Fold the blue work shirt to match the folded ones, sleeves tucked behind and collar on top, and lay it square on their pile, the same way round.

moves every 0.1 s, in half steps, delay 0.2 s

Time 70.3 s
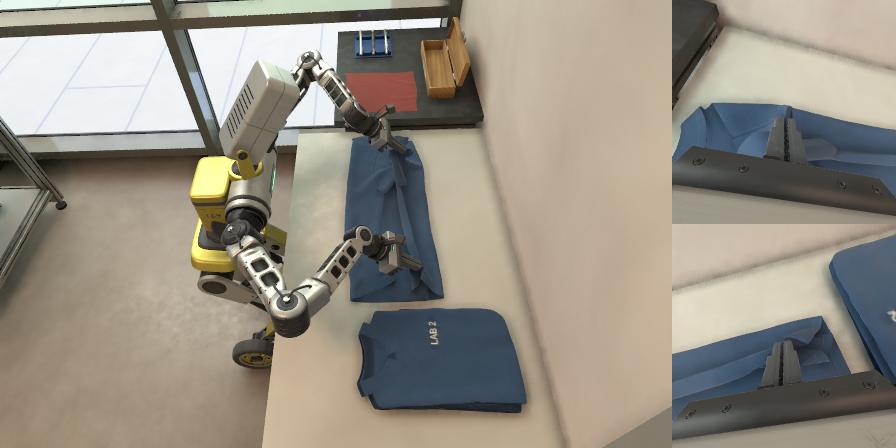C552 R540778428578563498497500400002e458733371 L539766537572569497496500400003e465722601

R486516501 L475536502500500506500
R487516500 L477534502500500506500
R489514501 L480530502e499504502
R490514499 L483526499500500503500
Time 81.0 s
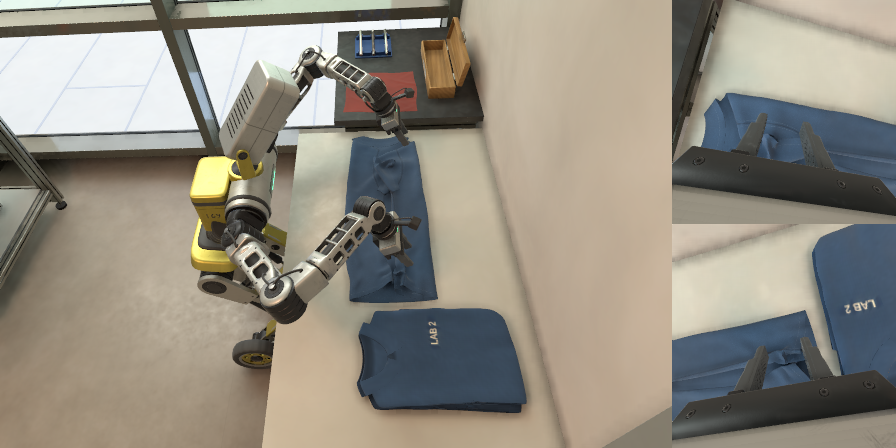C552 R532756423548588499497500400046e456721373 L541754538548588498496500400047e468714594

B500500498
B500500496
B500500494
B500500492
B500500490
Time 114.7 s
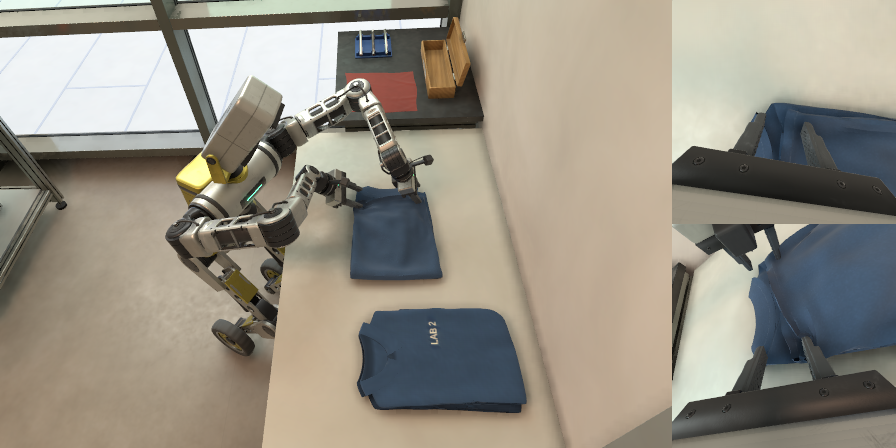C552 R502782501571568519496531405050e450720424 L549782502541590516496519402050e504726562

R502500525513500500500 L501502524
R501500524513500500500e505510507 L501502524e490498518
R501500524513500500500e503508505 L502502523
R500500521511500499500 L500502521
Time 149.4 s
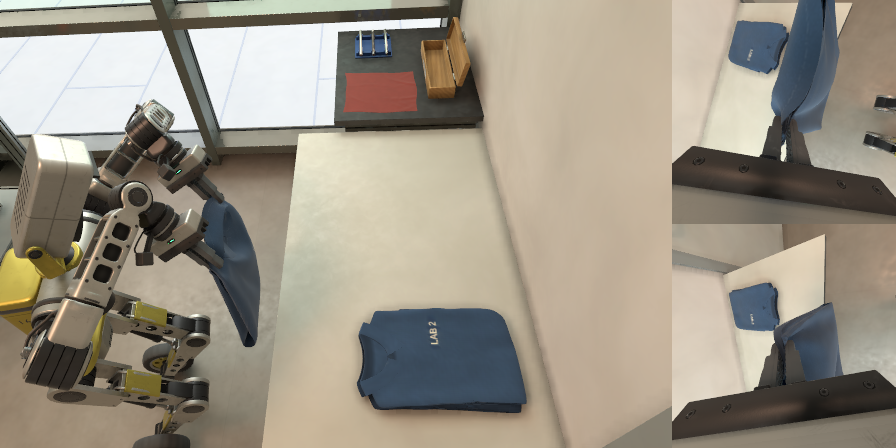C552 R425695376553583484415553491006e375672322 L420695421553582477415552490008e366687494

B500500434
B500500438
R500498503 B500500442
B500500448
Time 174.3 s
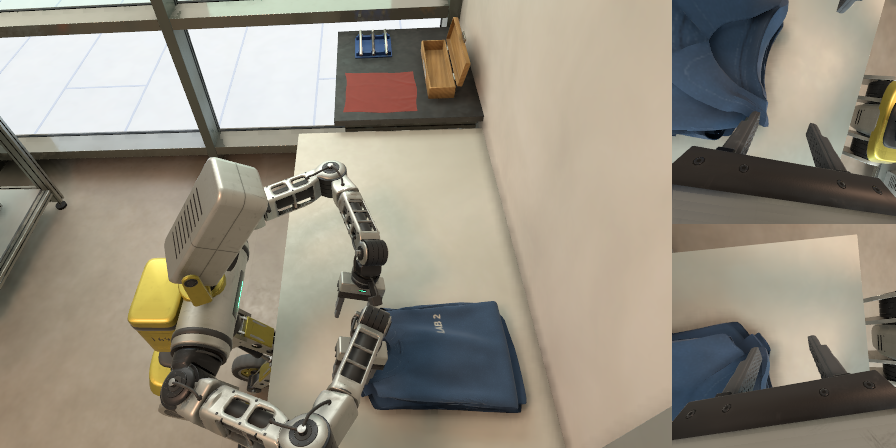C552 R489773347472594480404472503065e474705295 L491773388472592472404472503066e482729472

R486502501 L487502502499500502500
R489502501500500503500 L489502501
R494502500
L498500499502500501500
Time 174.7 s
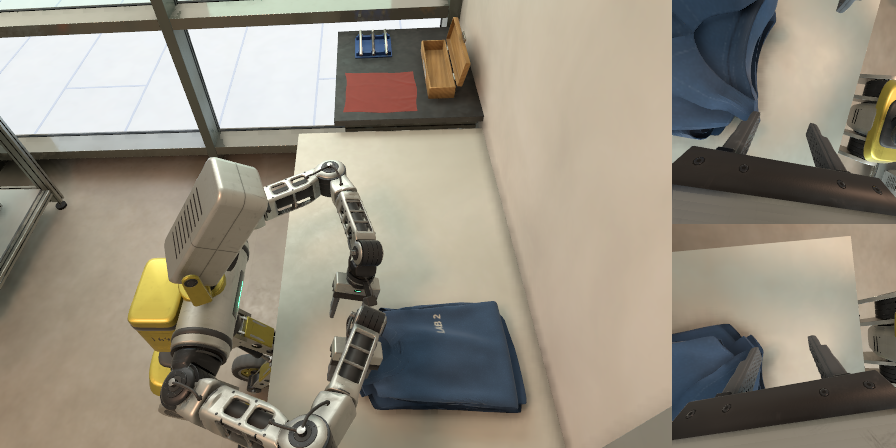C552 R486774347471593479404471503065e474705295 L487774389471591471404471503066e481729473

hold
hold
hold
R493490499500500497500 L493490502500500497500
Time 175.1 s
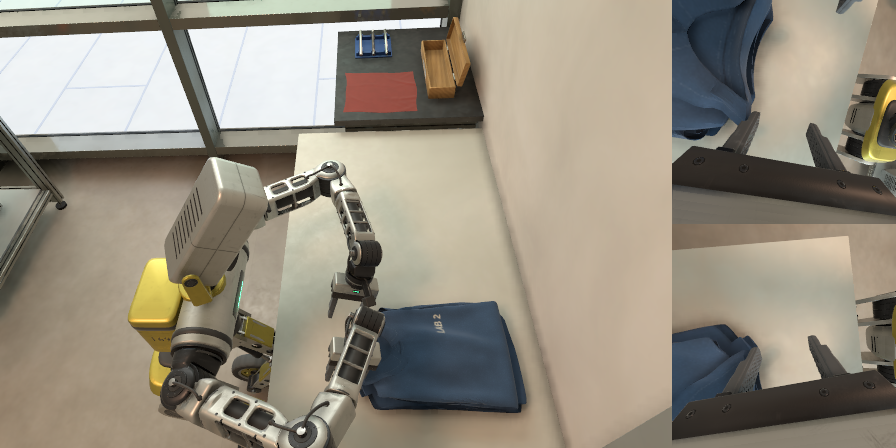C552 R485774347470593479405470503065e474705294 L486774388470591472405470503065e481729473

R487478497 L487480502498500496500
R484470497500500497500 L485472505498500496500
R484468497500500497500 L485468505501500496500e495478509
R484464497500500494500 L486462504501500496500e495472509
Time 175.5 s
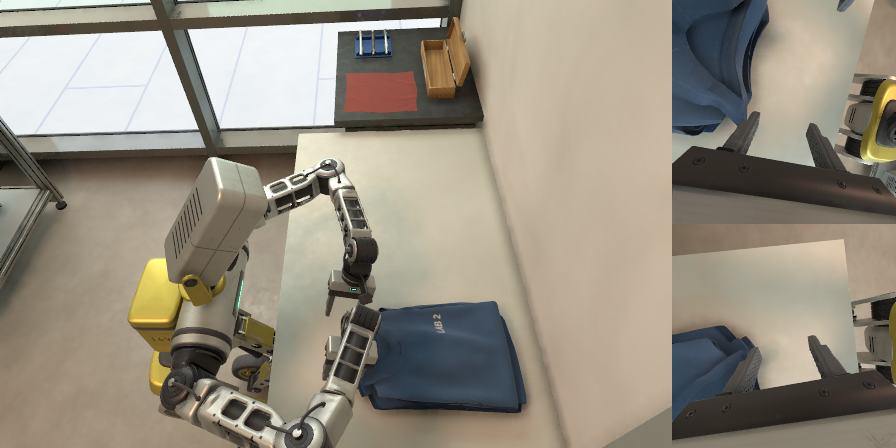C552 R483771347472594479404472503065e473704293 L485771389472592471404472503065e481728474

R488460495500500494503 L489460504500500494503
R496456492499500489500 L496458505501500490500
R503454490500502482505 L503454505501500483505
R508454488500500479500e470466485 L508452506501500480500
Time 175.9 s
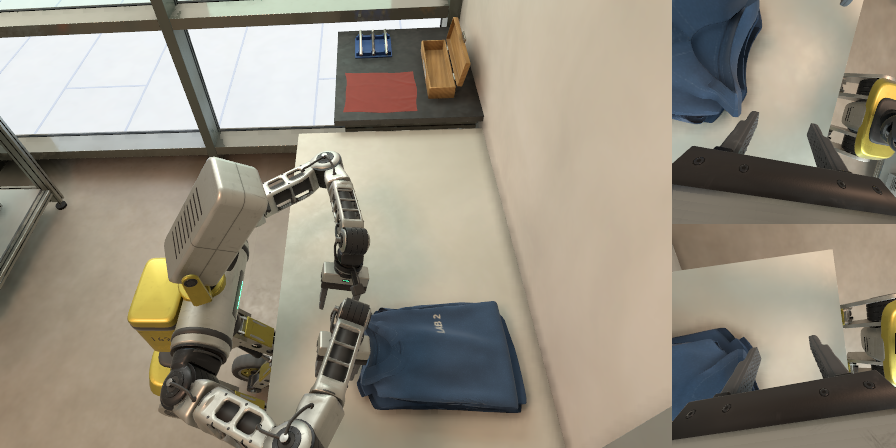C552 R481763346476595479403476503068e470699291 L482763390477593471403476503068e480723475

R512454486500500479504e465460489 L513452509501500477504
R516452487500500479500e466464487 L518452513501500477500
R520452486500500479504 L521454515503500479504
R526454485500500479500 L525454516503500479500
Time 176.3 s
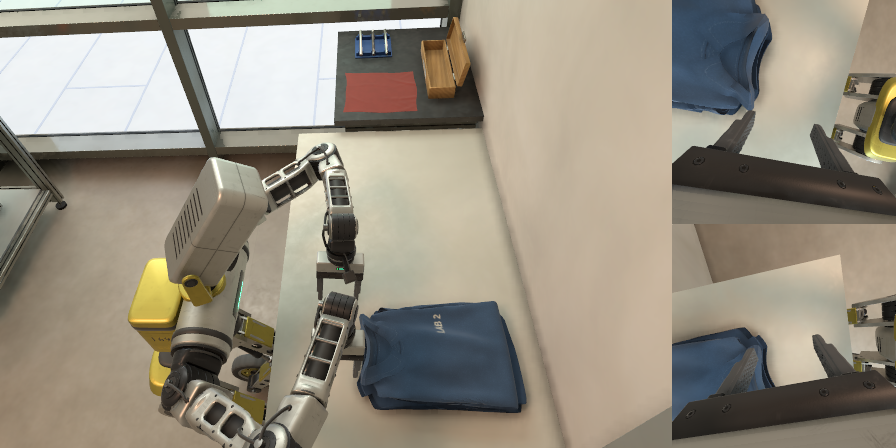C552 R482752343492597479400492503077e463692288 L484752392492596472400492503078e478716476

R530456483500500479504 L530456517503500479504
R533456483500500479500 L533458517501500480500
R533460483500500482503 L535460517501500480503
R534464482501500483500 L535464517501500483500
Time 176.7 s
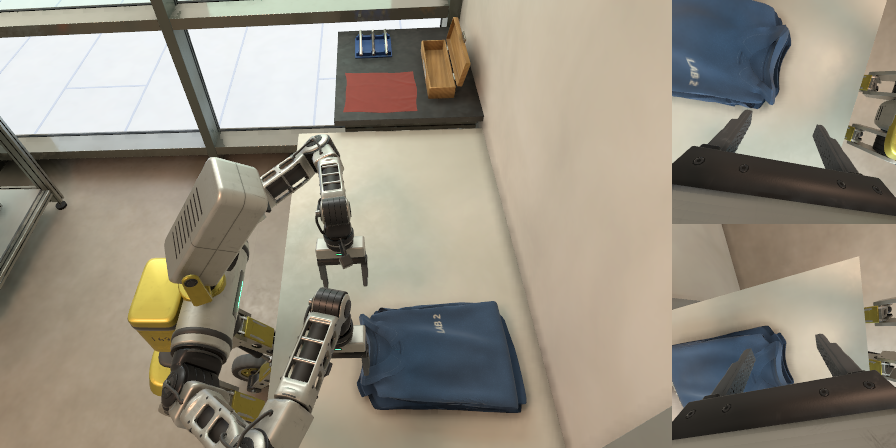C552 R487743340506598479400507503085e457687285 L489743395506596473400507503086e476710478

R534468484500500484500 L534468516502500486500
R532474488499500486500 L531472513502500486500
R526478491499500489500 L526480509502500488500
R514488493 L516488506500500494500
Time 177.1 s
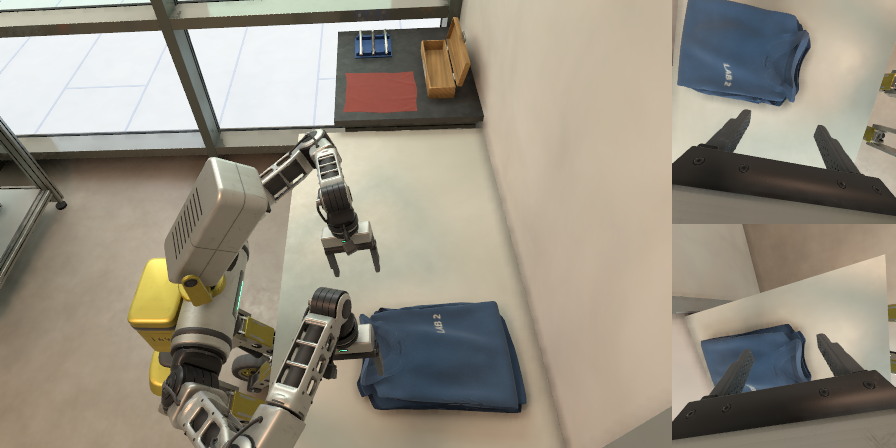C552 R496734336520596479402521503088e454686283 L498734399520595474402521503089e474707480

R505496497501500498503
R500500500500500500500
hold
hold
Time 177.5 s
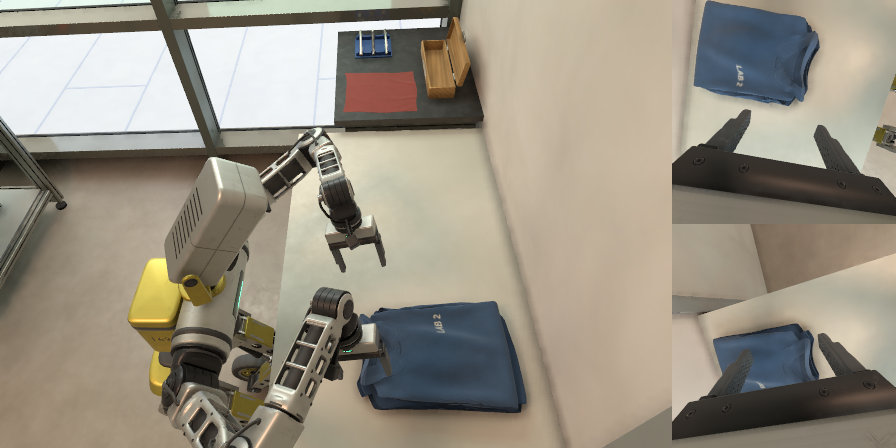C552 R498732335524595480403525504091e453686282 L501732400523594474403525503089e473706480

R500500500
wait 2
R496498499500498500500 L495498503501498498500
R488494498501496498504 L488494508501496498504
R480488496501492498500 L480488514501494498500
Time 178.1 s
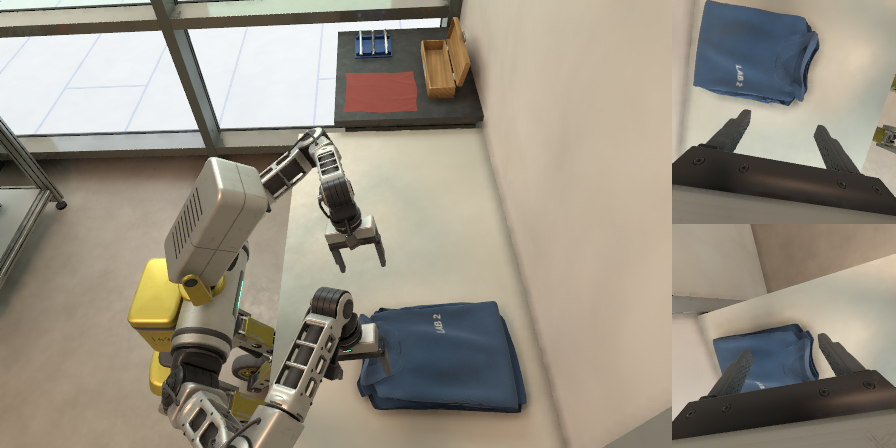C552 R498732335523595479403525503091e453686282 L500732400523594474403525503089e473707480

R472484492501490498503 L475484520501490498505
R468482491501490498500 L469482524501488498500e477482517
R464480490503488497504 L465480526504488498504
R461478490504486498500 L463478529504488498500
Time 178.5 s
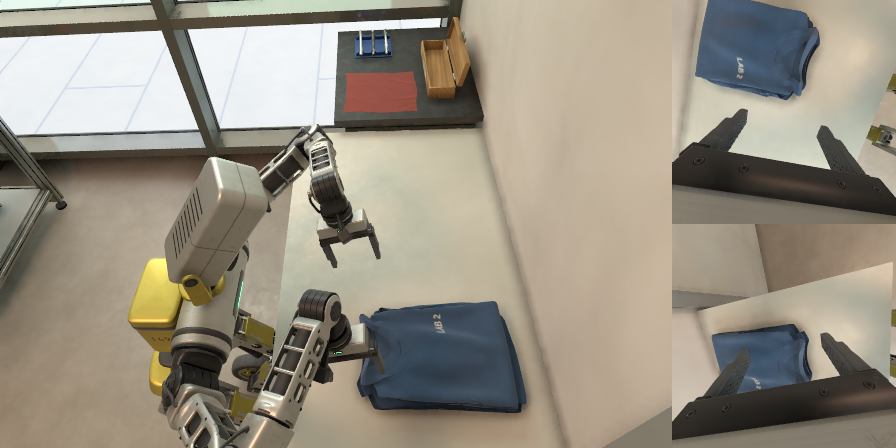C552 R493729334526595482403526498098e450686279 L496729404526594477404526497098e471705482

R461478488503486500504 L461478530504486498504
R461478490501488498500 L461478530503486500500
R464478490503488497503e467500480 L463478529501488498503
R467482490503488500500 L468480525503490497500
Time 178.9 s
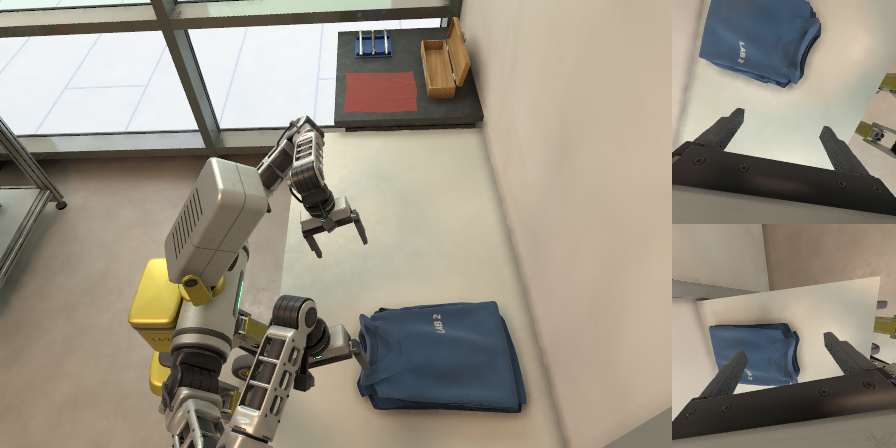C552 R485725332529595487405528488106e444687274 L487725410530594482405528488106e465701486

R470484493503490500500 L472484521504490498500
R478488495501492498500 L480490517503492500500
R487492497 L485492511
R493496499500498500500 L493496505500498500500
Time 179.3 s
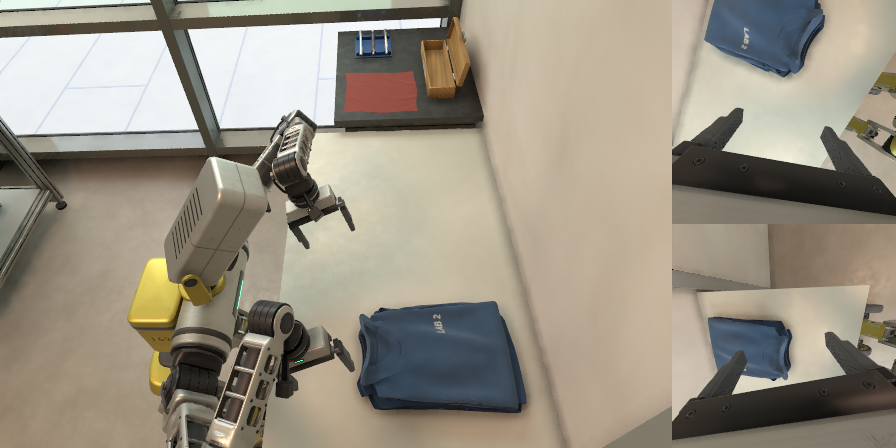C552 R478721330532594491406530481109e438688270 L481721415533593486406530481109e461698489

hold
hold
hold
hold
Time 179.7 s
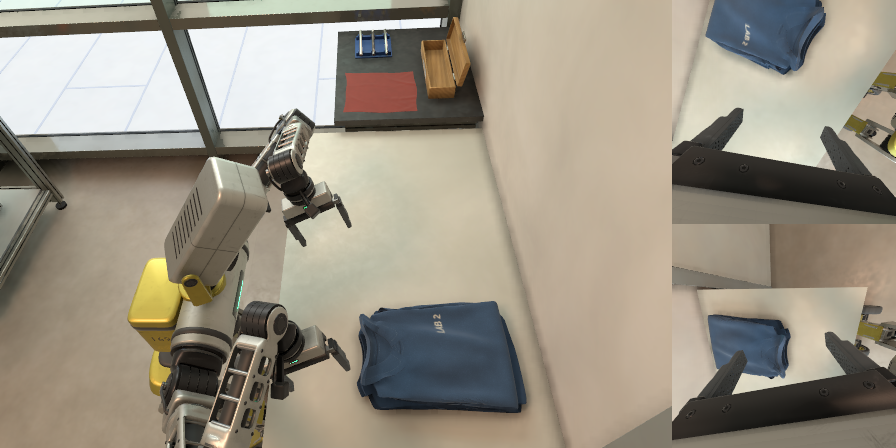C552 R476720330532594492407530480109e436688269 L479720416533593487407530480109e460698490

hold
hold
hold
hold
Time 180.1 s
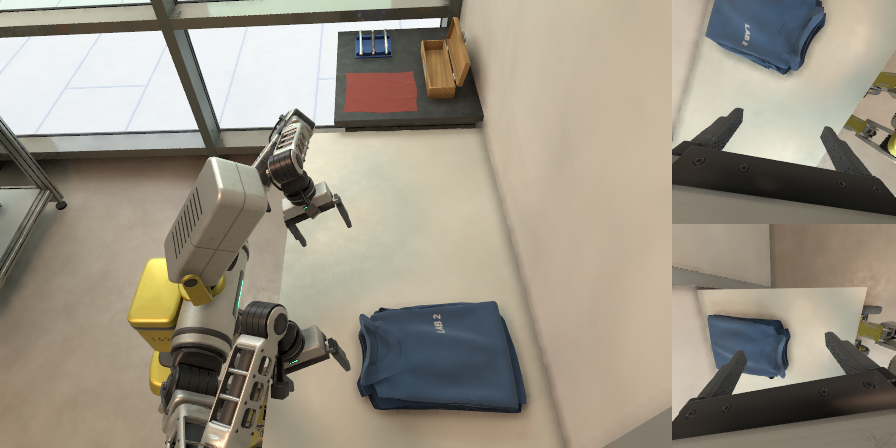C552 R476720330532594492407530480109e436688269 L479720416533593487407530480109e460698490

hold
hold
hold
hold
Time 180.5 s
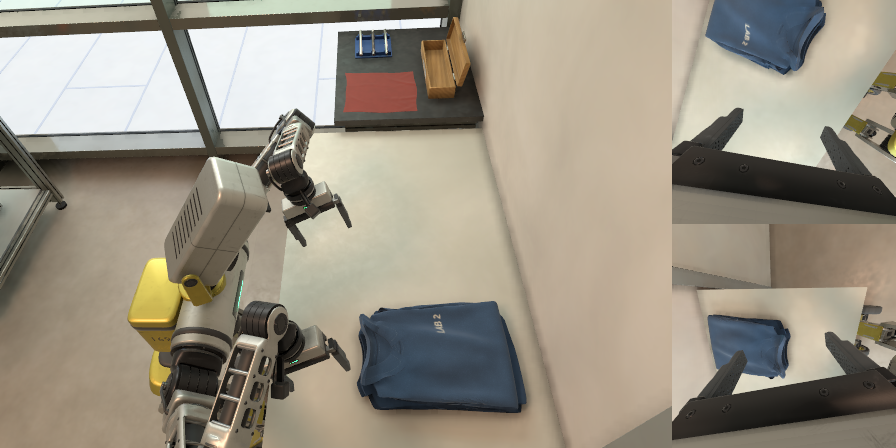C552 R476720330532594492407530480109e436688269 L479720416533593487407530480109e460698490

done
